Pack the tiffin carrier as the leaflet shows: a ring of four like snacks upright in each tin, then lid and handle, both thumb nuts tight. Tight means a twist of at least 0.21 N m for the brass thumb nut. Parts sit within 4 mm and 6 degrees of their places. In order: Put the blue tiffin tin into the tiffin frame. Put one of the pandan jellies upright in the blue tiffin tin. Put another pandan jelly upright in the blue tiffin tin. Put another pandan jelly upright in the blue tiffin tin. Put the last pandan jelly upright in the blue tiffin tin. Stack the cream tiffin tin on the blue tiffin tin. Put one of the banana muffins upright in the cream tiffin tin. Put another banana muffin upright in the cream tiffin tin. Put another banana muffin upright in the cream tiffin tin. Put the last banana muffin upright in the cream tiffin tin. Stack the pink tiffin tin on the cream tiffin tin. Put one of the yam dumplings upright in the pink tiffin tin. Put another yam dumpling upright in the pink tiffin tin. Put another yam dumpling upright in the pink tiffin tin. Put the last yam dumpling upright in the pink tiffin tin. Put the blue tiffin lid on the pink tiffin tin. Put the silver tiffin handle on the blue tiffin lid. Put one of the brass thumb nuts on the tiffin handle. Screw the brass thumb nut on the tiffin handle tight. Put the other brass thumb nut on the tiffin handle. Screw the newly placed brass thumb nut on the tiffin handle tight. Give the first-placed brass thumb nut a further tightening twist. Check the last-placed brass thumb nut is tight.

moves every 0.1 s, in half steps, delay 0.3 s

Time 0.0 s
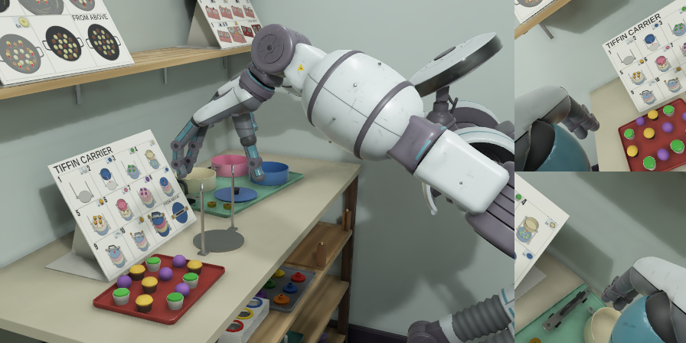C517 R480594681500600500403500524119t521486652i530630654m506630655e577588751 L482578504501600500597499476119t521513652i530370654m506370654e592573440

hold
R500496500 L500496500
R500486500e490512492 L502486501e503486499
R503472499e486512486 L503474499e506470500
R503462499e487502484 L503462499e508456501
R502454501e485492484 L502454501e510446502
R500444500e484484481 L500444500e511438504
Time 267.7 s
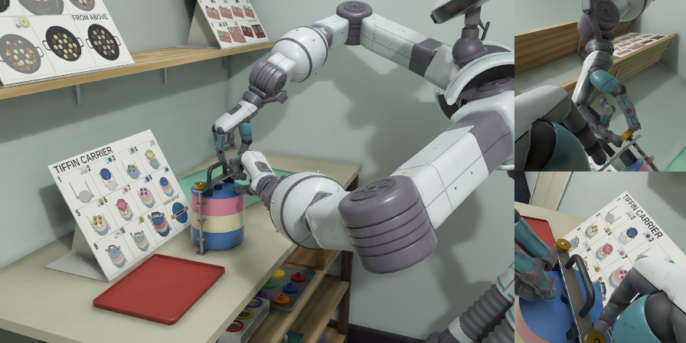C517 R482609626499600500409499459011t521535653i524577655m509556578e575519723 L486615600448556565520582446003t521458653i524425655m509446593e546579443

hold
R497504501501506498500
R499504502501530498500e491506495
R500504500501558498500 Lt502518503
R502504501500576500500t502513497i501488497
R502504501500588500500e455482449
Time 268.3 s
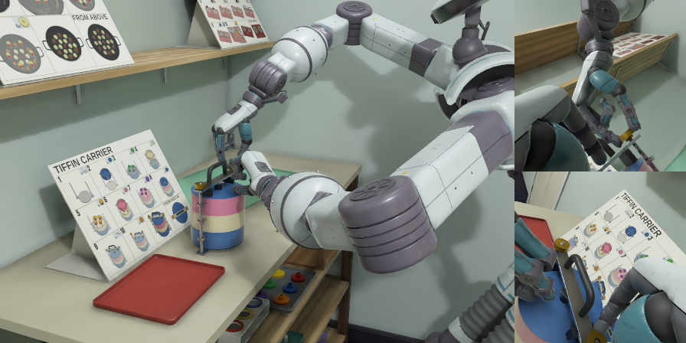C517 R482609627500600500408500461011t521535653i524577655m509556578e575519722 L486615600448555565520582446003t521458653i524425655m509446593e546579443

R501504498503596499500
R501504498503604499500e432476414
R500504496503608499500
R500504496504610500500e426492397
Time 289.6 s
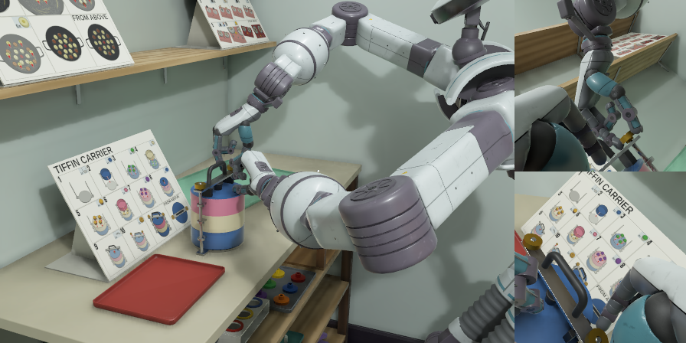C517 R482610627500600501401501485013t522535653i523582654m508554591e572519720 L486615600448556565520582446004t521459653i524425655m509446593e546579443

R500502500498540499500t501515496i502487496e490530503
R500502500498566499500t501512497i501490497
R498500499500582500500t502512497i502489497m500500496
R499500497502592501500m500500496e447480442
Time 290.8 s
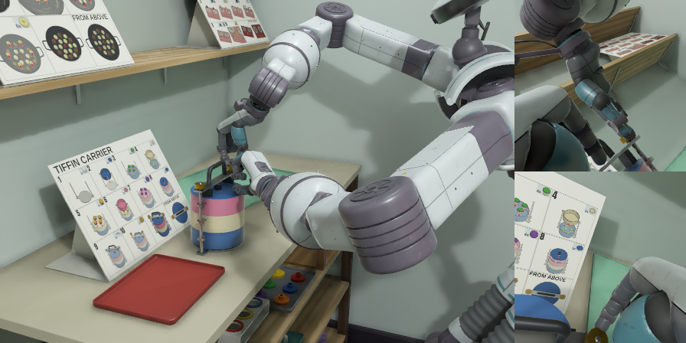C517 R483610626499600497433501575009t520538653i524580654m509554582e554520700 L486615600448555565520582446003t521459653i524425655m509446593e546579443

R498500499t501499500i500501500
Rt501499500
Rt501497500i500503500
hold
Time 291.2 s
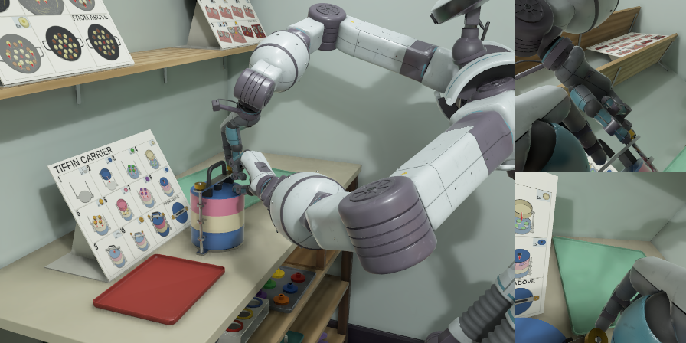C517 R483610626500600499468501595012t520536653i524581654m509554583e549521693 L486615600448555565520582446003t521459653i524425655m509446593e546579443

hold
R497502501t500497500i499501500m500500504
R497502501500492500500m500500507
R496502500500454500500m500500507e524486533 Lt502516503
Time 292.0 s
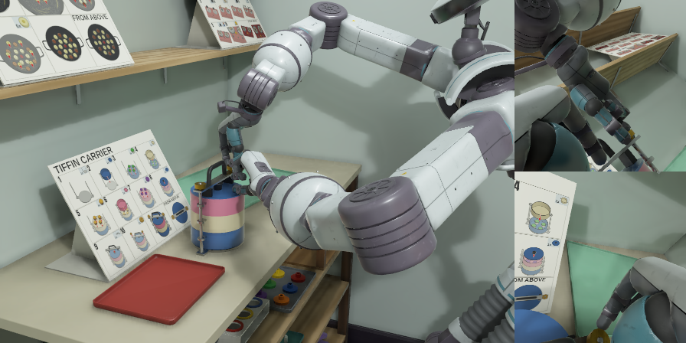C517 R482610626500600500449500586018t521531653i523585654m509554590e550520694 L486615600449555565520582446003t521459653i524425655m509446593e546579443

R497500503497392501500t500501500
R496502500495404502500t500504500i500497500e562518568
R496502500495416502500e548498544
R496500500496424500500t500504500e535486526
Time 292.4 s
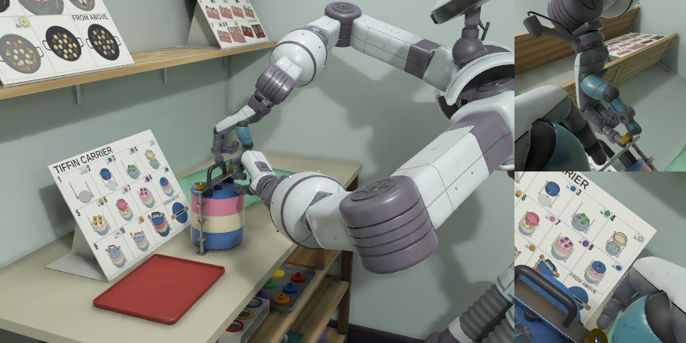C517 R482610627501600501403501522019t521531653i523586654m509554592e564520712 L486615600448556565520582446004t521459653i524425655m509446593e546579443

R496500500496446500500t500503500i500497500e521486512
Ri500497500
R497502501498514499500t500498500i500497500
R498502499498546499500t500502500i500499500
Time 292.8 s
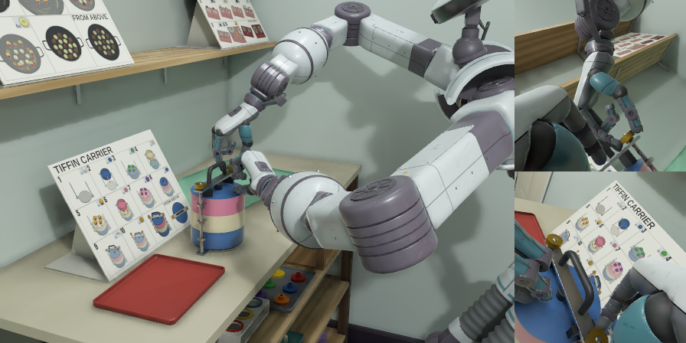C517 R481610627500600501407500464014t522535653i523583654m509554592e574520721 L486615600448555565520582446003t521459653i524425655m509446593e546579443

R499500497500564500500t501507498i501494498m500500497e479488477 Lt501516502
R501500498500576500500t501513497i502489497m500499496
R501500498500590500500t502513497i502489497e451482443
R499500497503600499500t502513497i502488497m500500496e438478425
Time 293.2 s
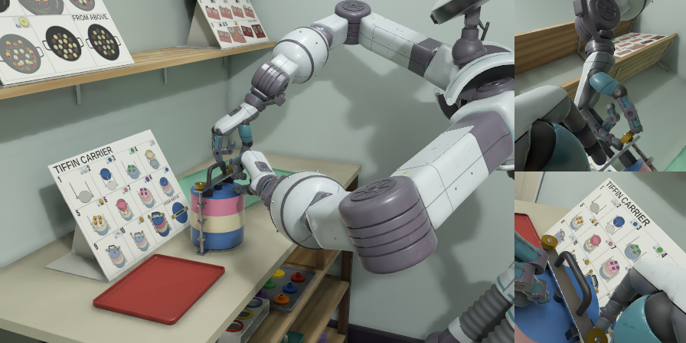C517 R481610627500600499402500479013t521535653i523581655m509554592e574519721 L486615600448555565520582446003t521459653i524425655m509446593e546579443

R500500496503606499500m500500496e430476407
R500500496503610499500m500500496
R498500495504612500500t503513497m500500496e429494398
R497500497505598498500t502508498i501493498m500500499
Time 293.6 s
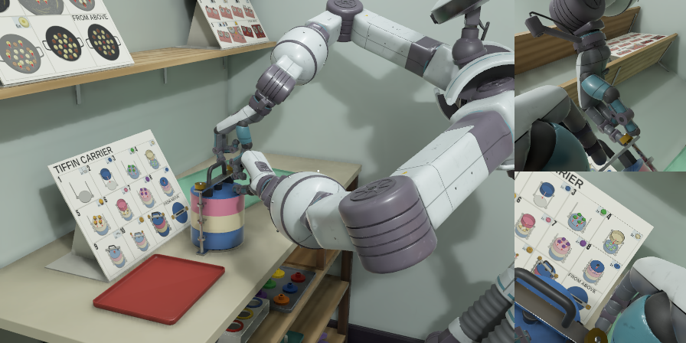C517 R482610627500600498406501534010t521537653i524580654m509553588e565516711 L486615600448555565520582446004t521459653i524425655m509446593e546579443

R497500497505564498500t500502500i500499500m500500502
R496500499503514497500t501500500i500501500e489496479
R496500500503452499500t501499500 Lt500517503
R497500503500406500500i500501500e550486570
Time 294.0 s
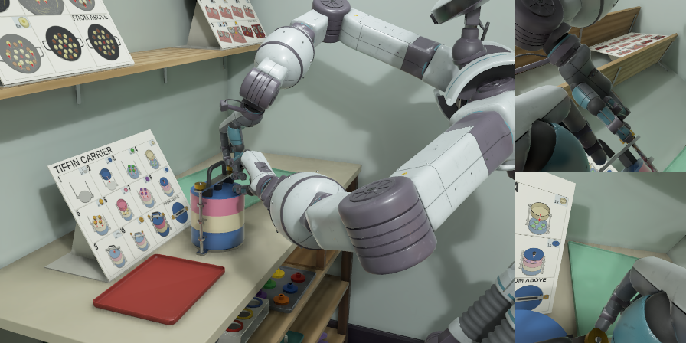C517 R482610626499600498461501592010t520536653i524580654m509553584e552515694 L486615600448555565520582446003t521459653i524425655m509446593e546579443

R500502504500386500500t501499500
R499500504499384502500t500497500i499503500e574510603
R499502504497390501500i500501500
R497502503497396501500t501502500i499499500m499501507e567524583 Lt501516503
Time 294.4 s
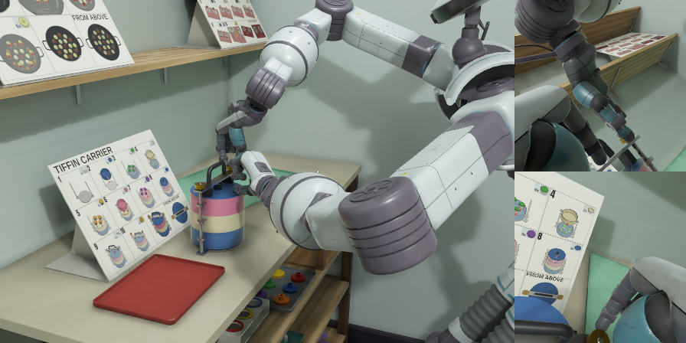C517 R482610626500600500428500570013t520535653i524582654m509553586e555514697 L486615600448555565520582446003t521459653i524425655m509446593e546579443

R495502502496410500500t501504500i500497500e556512562
R496500500496424500500e542494537
R496500500496432500500
R496500500496452500500t501507498i501494498m500500497
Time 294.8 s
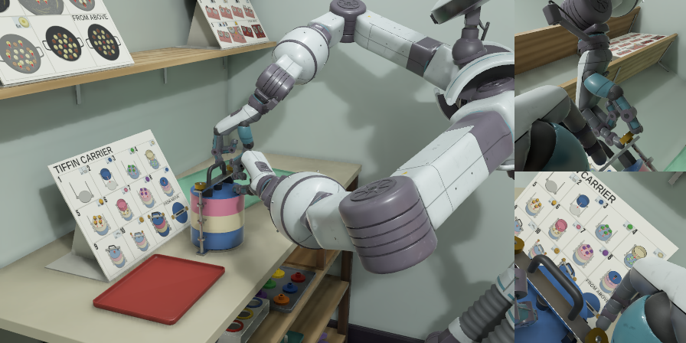C517 R482610627500600502400500500014t520534653i523583654m509553590e568517715 L486615600448556565520582446004t520459653i524425655m509446593e546579443

Rt501513497i501489497m501499496
R498502499498516499500t501513497i502488497e499520508
R500502500498548499500t501513497m500500496 Lt502516502
R500502500498568499500i502488497m500500496
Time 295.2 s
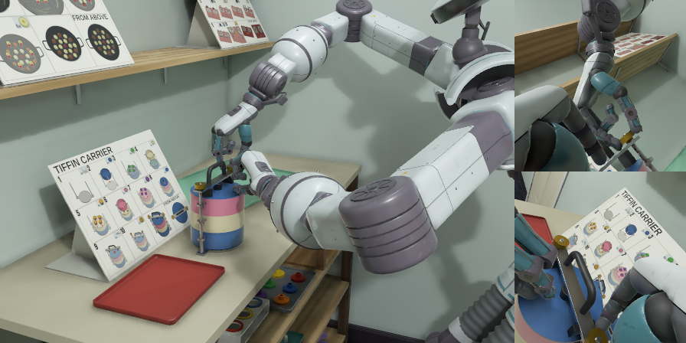C517 R481610627500600501408500461012t521536653i523581654m508554592e574517721 L486615600448555565520582446003t520459653i524425655m509446593e546579443

R499502497500582500500m500500496
R499502497503594499500t503512497m500500496e445484441 Lt502516503
R499502497503602499500e434476420
R499500497503608499500m500500496
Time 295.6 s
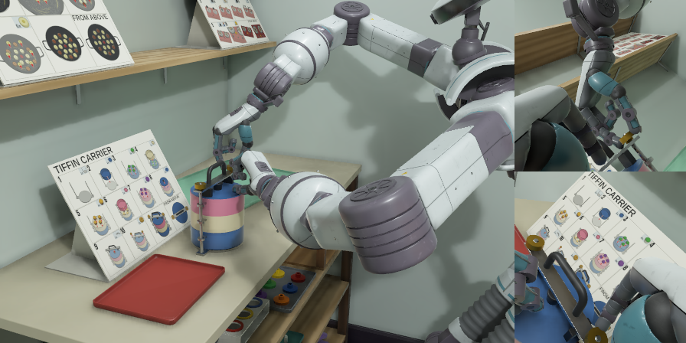C517 R482610627500600499401500487010t520538653i524580654m509554587e573519720 L486615600448556565520582446003t521459653i524425655m509446593e546579443

R499500497503610499500e428490402
R497502497504612500500i501489497m500501497
R497500497505592498500t502506499i501495499m500501500e443502414
R497500497505558498500t500501500i500501500m500500502
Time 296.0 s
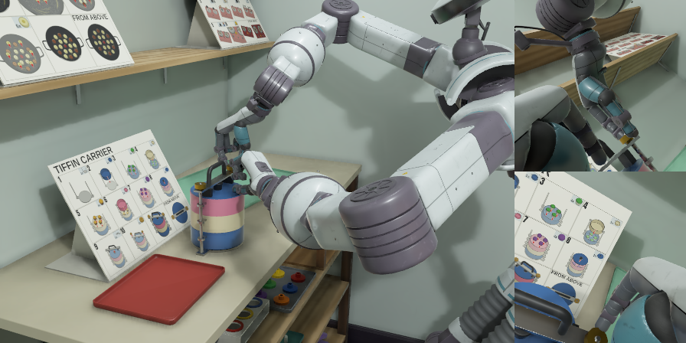C517 R482610627500600497417501555010t520537653i524580654m509554582e561517707 L486615600448555565520582446003t521459653i524425655m509446593e546579443

R498500499503526499500t501500500
R498502499503510499500t501500500i500501500 Lt501517502
Rt501499500
Rt501499500i500501500
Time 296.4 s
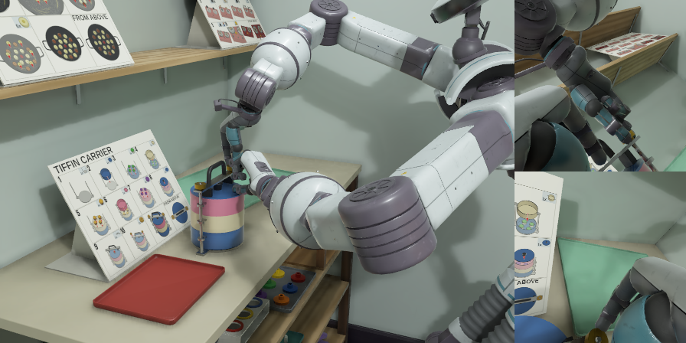C517 R482610626499600499465501594012t519536653i524581654m509555581e550517692 L486615600448555565520582446003t521459653i524425655m509446593e546579443

Rt501496500i500503500
hold
Rm500500501
Rt500498500i499501500m500500505
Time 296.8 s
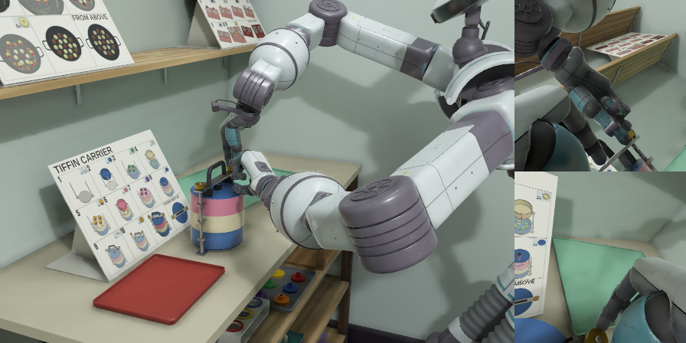C517 R482610626500600500469500595014t520535653i523582654m509554582e549518690 L486615600448555565520582446003t521459653i524425655m509446593e546579443

R497500501t501499500m500500507
R496500500500480500500t501499500m500500508
R495502502500444500500m500500503e529492543
R497502503500418500500m500500503
R500500504498408499500i500501500m500501502e555494576
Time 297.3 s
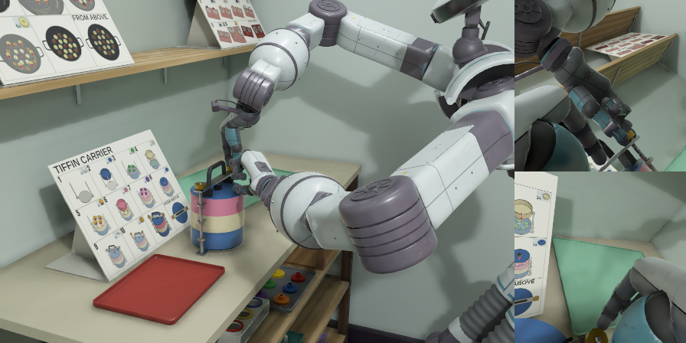C517 R482610626500600500469500595018t520531653i523585654m509554587e549518690 L486615600448555565520582446003t521459653i524425655m509446593e546579443

R499500504497406501500
R497502503497406501500e563512583 Lt501517503
R497504501497406501500e562518579
R497500501497406501500
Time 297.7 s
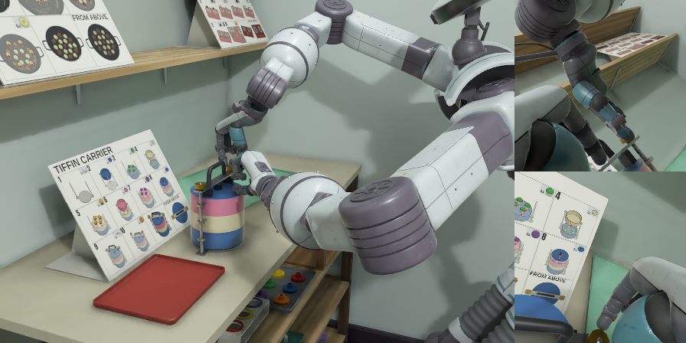C517 R482610626500600500433500574019t521531653i523585654m509554591e556516701 L486615600448555565520582446003t521459653i524425655m509446593e546579443

R497500503496412500500t500504500i500498500e554518561
R497502503496422500500t500505500i500497500e544502542
R495502502496430500500t500505500e529494524 Lt501516503
R496502499497454501500t500504500i500497500
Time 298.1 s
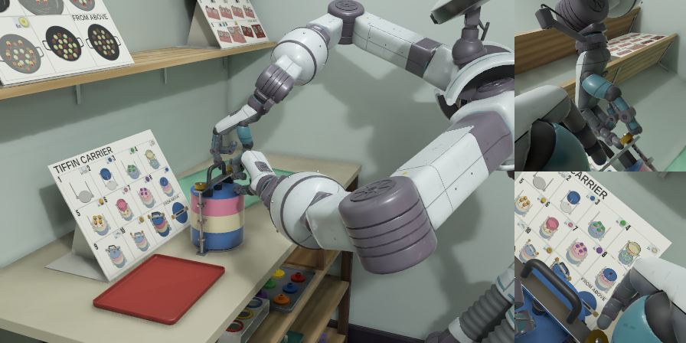C517 R481610626500600501401500516020t521531653i523586654m509555592e568519716 L486615600448555565520582446004t521459653i524425655m509446593e546579443

Rt500499500i500497500
R500504500496520499500i500497501e500526511
R497502501498554499500i500497501
R499504502500574500500t501507499i501496499
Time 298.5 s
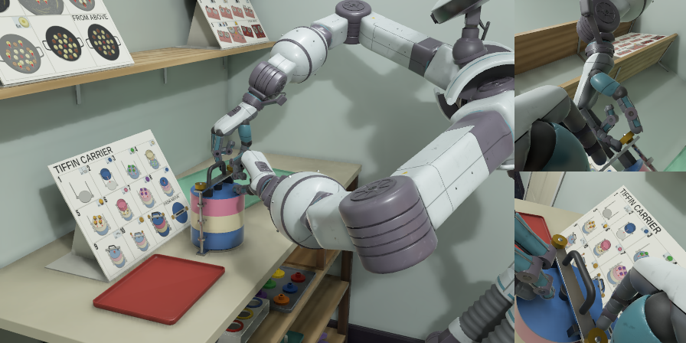C517 R481610627500600501407500463014t521535653i523584654m509555592e574518721 L486615600448555565520582446004t521459653i524425655m509446593e546579443

R499498497500586500500t501514497i501490497m500500496 Lt501517502
R500502496500594500500t501517496i502487496e445486441
R500502496503602499500i502488497m500500496
R499500497504608500500t503513497m500500496e425480403
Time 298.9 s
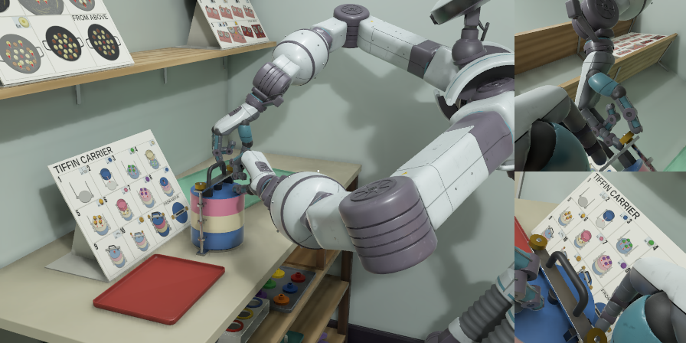C517 R481610627500600499400500490013t521535653i523580655m509555592e572521720 L486615600448556565520582446004t521459654i524425655m509446593e546579443

R500502496504612500500i501490497m500500496
R498500495504612500500t504511498i501492498e430498401
R497500497503586497500t501505499i500496499m500500501
R497500497503548497500t500499500i501500500m500500503
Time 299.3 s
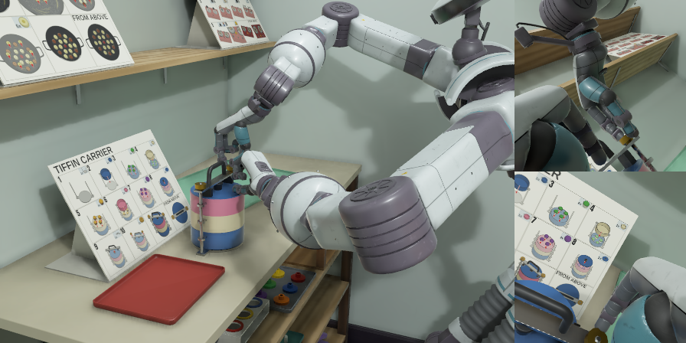C517 R482610627500600498419501558010t519537653i524579655m509555588e560519707 L486615600448555565520582446003t521459653i524425655m509446593e546579443

R497500501503488499500e501496498
R497502503503430499500t501499500i501500500
R497500503502394501500t501499500i500501500e558490580
R499502504500384500500t500498500i499502500e570498593
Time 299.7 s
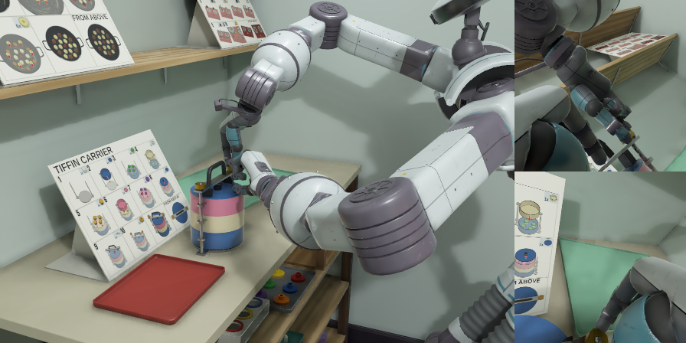C517 R482610626499600498466501594011t518537653i523580655m509555587e550520693 L486615600448555565520582446003t521459653i524425655m509446593e546579443

R499500504499388502500t500495500i499505500m500500501
R497502503497394501500i499505500m500500503e572522591
R497504503496402500500t502504500i500496500m499500505e564518573 Lt501516503
R497500503496414500500t502509499i500493499m499500503e553504552
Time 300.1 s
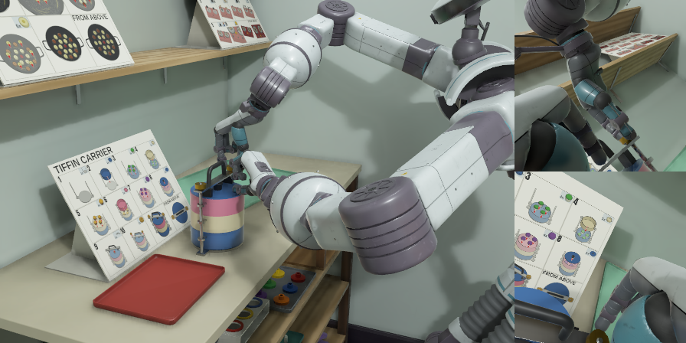C517 R482610626501600500417500555014t520534653i524582655m509555588e559519706 L486615600448555565520582446003t521459653i524425655m509446593e546579443

R497502501496426500500t501503500i499499500m500500502e539498534
R496500500496436500500t500501500i500499500
R496500500497460501500t500506498i501492498m500500499 L497512501
R496502500497492501500t501513496i502485496m500499496
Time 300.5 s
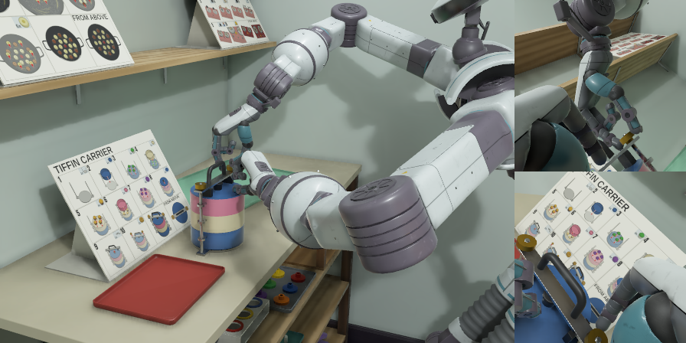C517 R481610627501600501401501488013t521535653i523582655m508555592e571521720 L486615600448556565520582446004t521459653i524425655m509446593e546579443

R498502499498532499500t502516495i503483495e495526507
R500502500498560499500t501510498i501490498m500500496
R500502500500578500500t502506499i501493499m500500496
R501500498500590500500t502508498i501492498m500500496e451484447
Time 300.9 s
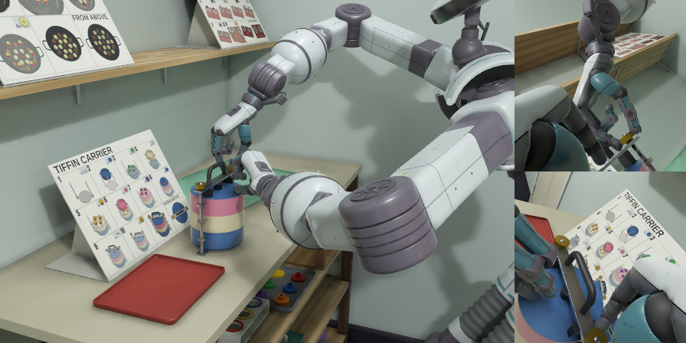C517 R481610627500600500408500460011t521537653i523580654m509555591e574521723 L486615600448556565520582446004t521459653i524425655m509446593e546579443

R499502497501598498500t502510498i502490497m500500496
R499502497503600499500i502489497m500500496e431478416
R500502496504600500500t502513497i502488497m500500496
R500500496504600500500t503516496i502486496m500500496e433490411
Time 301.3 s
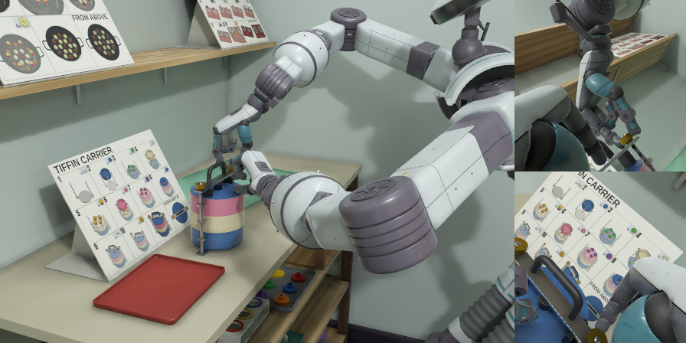C517 R482610627500600498401500512010t521537653i523580655m509554586e569524718 L486615600448556565520582446004t521459653i524425655m509446593e546579443

R500502496503578497500m500501497
R497500497503540497500t503514496i501487496
Rt503512497i501487497m500501499 Lt501516502
Ri501488497
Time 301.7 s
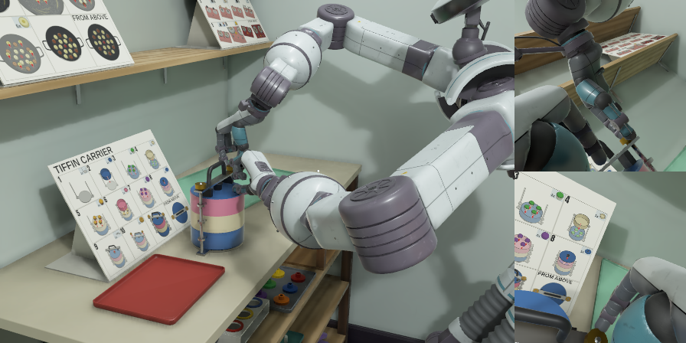C517 R482610626499600498433501574010t520537653i524579655m509554581e556521703 L486615600448555565520582446004t521459653i524425655m509446593e546579443

hold
R498502499502500501500t503511497i501489497
Rt503510498i501490498
Rt503509498i501491498
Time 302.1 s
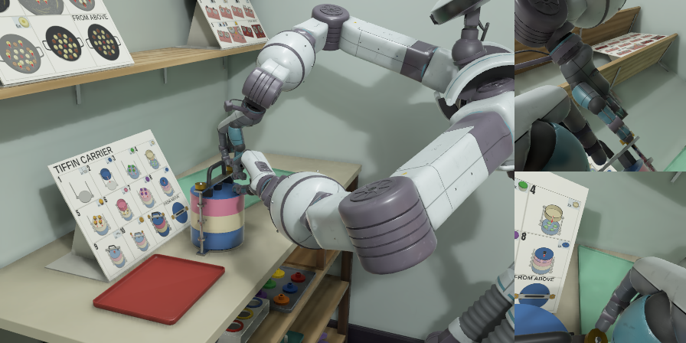C517 R482610626500600499447501585010t520537653i523580655m509555579e552522698 L486615600448556565520582446004t521459653i524425655m509446593e546579443

Rt503508498
Rt501504499i500495499
R496502500t499500500i500499500 Lt502515503
R496502500500478500500i500501500
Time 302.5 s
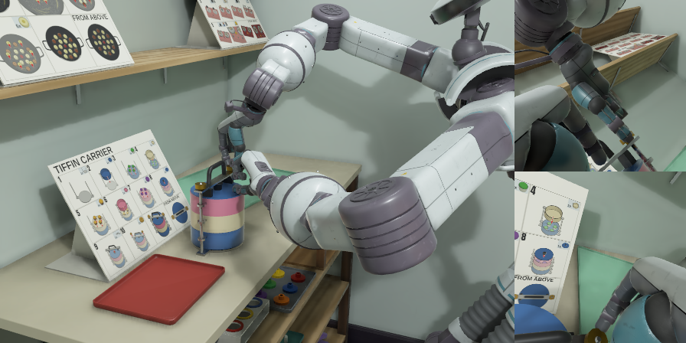C517 R482610626499600500447500585011t521537653i523580655m509555579e552522698 L486615600448555565520582446004t521459653i524425655m509446593e546579443

R496502500500440500500t500499500e534492545
R497502503498412499500i500501500
R498500506498402499500t501499500i500502500e565504582
R498504506498402499500t500496500i499505500m500500501 Lt500515502
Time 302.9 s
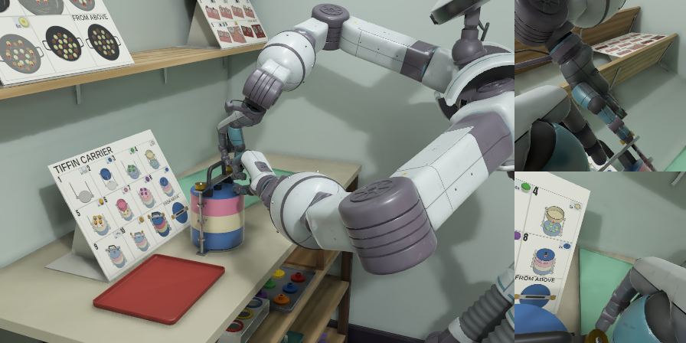C517 R482610626499600500442500581012t520536653i523581655m509555579e553522699 L486615600448555565520582446003t521459653i524425655m509446593e546579443

R497500503497402501500t500495500m500499506e567522579
R496500500497406501500t501503499i501496499m500499514e559518565
R496500500495414502500t502512498i502488498m500499510e548500544
R496502500496424500500t501504500i501496500m500500508e532486523
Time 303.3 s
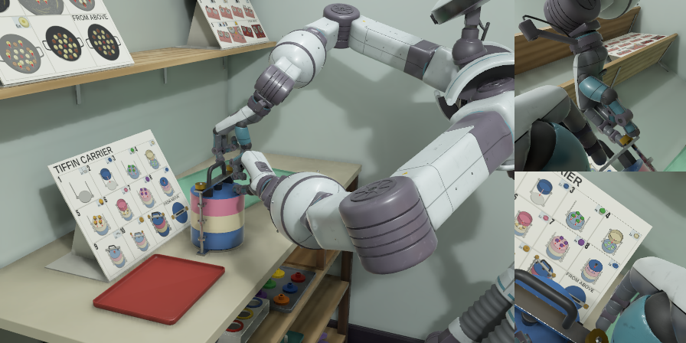C517 R482610626501600501404501529016t521534653i523583655m509556579e564522713 L486615600448556565520582446003t521459653i524425655m509446593e546579443

R495498502495452502500t500499500e520482510
R496498500496484500500t499505499i500495499m500500499
R498500499498524499500t500512497i502488497m500499496e496532509
R500504500499558497500t501516496i502486496e482546502
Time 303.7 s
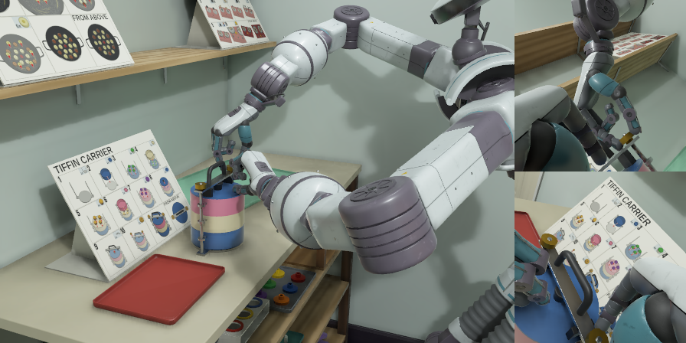C517 R481610626500600501404500473011t522536653i524580654m509554591e573522722 L486615600448556565520582446003t521459653i524425655m509446593e546579443

R499502502500578500500t502516496i502485496m500500496
R500502500500590500500m500500496e453496454 Lt501516503
R499502497502598501500m500500496e439484434
R499502497503600499500m500500496e432482421
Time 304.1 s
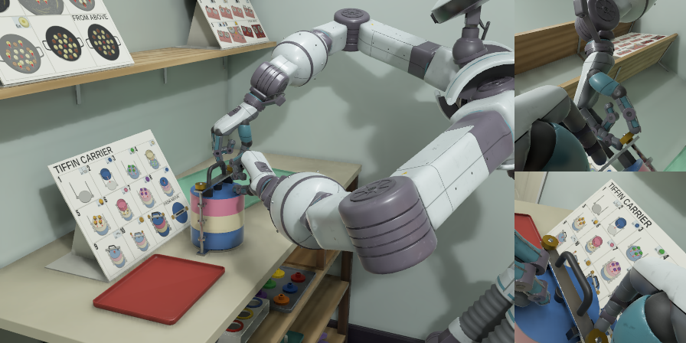C517 R481610626500600500404500472010t521536653i524579655m509554590e573526723 L486615600448555565520582446003t521459653i524425655m509446593e546579443

R501502498503600499500t504514497i502488497m500500496e432482414
R499502497503600499500t504512497i502489497m500500496
R499502497505582498500t504511497i501491497m500501497
R499500497505544498500t504510498i501492498m500501498
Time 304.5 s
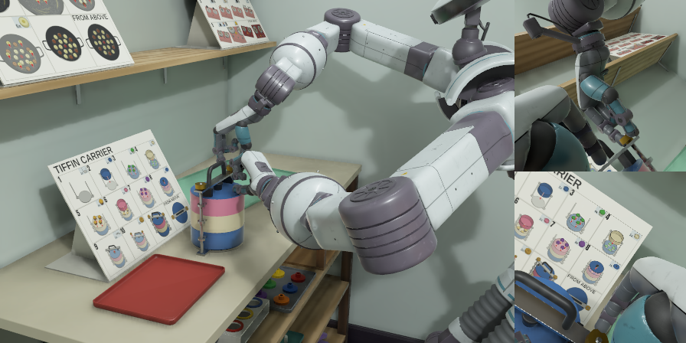C517 R482610626500600498410501544009t520537653i523578654m509554584e562524712 L486615600448555565520582446003t521458653i524425655m509446593e546579443

Rt504509498m500501498
Rt504510498i501491498m500501498
Rm500501499 L499514502t500516503
hold
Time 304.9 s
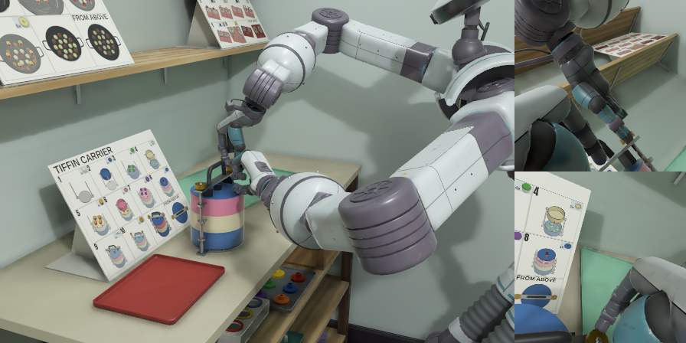C517 R482610626499600498445501583010t520536653i524579654m509554580e553524700 L486615600448555565520582446003t521459653i524425655m509446593e546579443

hold
Rt503509498i501492498
hold
Rt502505499i501496499 Lt501517502
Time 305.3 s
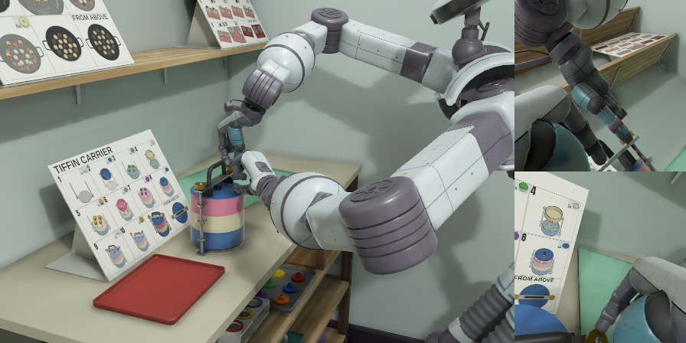C517 R482610626499600499447500585011t521536653i523579655m509555579e552524699 L486615600448555565520582446003t521458653i524425655m509446593e546579443

Rt500501500i500499500
R496502500500482500500t500499500i500501500e510494512 Lt501518502
R495502502500444500500
R497502503498414499500t500499500i500501500e553498569
R498502506498404499500t500499500
R499500504497402501500t500496500i499504500e568512581
